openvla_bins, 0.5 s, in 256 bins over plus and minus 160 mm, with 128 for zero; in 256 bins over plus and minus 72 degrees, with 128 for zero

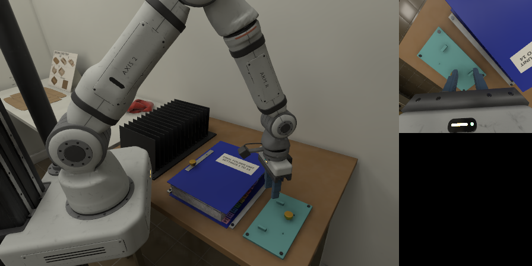R 212 165 740, 7 87 49, -19 -47 86, 35. Base. Camera 609, -8 -87 -49

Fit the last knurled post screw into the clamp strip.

161 162 120 124 79 100 81 128 128 128
